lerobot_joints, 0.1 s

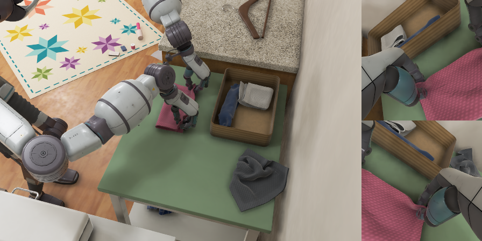R joints 97 26 -74 92 48 -84 64, 793 9 36, -21 1 -98, 98 -2 -21, 0, tips 22 50 152, 30 70 154, 6 68 153. L joints 125 45 -114 96 70 -54 57, 796 204 34, -21 1 -98, -98 7 21, 0, tips 22 -51 151, 30 -70 154, 6 -68 152. Torso joints 407. Camera 1004 -855 1079, -16 63 -76, 97 23 -1
{"right_j1.pos": 96.9, "right_j2.pos": 25.7, "right_j3.pos": -74.4, "right_j4.pos": 92.3, "right_j5.pos": 47.5, "right_j6.pos": -84.4, "right_j7.pos": 63.9, "right_grip.pos": 0, "right_thumb_x.pos": 21.5, "right_thumb_y.pos": 50.2, "right_thumb_z.pos": 151.7, "right_index_x.pos": 29.9, "right_index_y.pos": 70.4, "right_index_z.pos": 153.9, "right_middle_x.pos": 5.8, "right_middle_y.pos": 68.0, "right_middle_z.pos": 152.7, "left_j1.pos": 125.3, "left_j2.pos": 44.9, "left_j3.pos": -114.2, "left_j4.pos": 96.5, "left_j5.pos": 69.9, "left_j6.pos": -53.8, "left_j7.pos": 56.9, "left_grip.pos": 0, "left_thumb_x.pos": 21.7, "left_thumb_y.pos": -50.7, "left_thumb_z.pos": 151.3, "left_index_x.pos": 29.9, "left_index_y.pos": -69.8, "left_index_z.pos": 154.0, "left_middle_x.pos": 5.9, "left_middle_y.pos": -68.5, "left_middle_z.pos": 152.5, "t1.pos": 406.7}

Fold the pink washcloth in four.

{"right_j1.pos": 96.9, "right_j2.pos": 25.5, "right_j3.pos": -74.5, "right_j4.pos": 91.7, "right_j5.pos": 47.5, "right_j6.pos": -84.1, "right_j7.pos": 63.6, "right_grip.pos": 11, "right_thumb_x.pos": 21.5, "right_thumb_y.pos": 41.2, "right_thumb_z.pos": 153.7, "right_index_x.pos": 29.9, "right_index_y.pos": 73.9, "right_index_z.pos": 154.9, "right_middle_x.pos": 5.8, "right_middle_y.pos": 74.7, "right_middle_z.pos": 154.7, "left_j1.pos": 125.4, "left_j2.pos": 44.5, "left_j3.pos": -114.7, "left_j4.pos": 95.8, "left_j5.pos": 70.2, "left_j6.pos": -53.3, "left_j7.pos": 56.7, "left_grip.pos": 11, "left_thumb_x.pos": 21.2, "left_thumb_y.pos": -41.2, "left_thumb_z.pos": 153.3, "left_index_x.pos": 29.9, "left_index_y.pos": -74.4, "left_index_z.pos": 155.0, "left_middle_x.pos": 6.0, "left_middle_y.pos": -75.2, "left_middle_z.pos": 154.7, "t1.pos": 407.6}
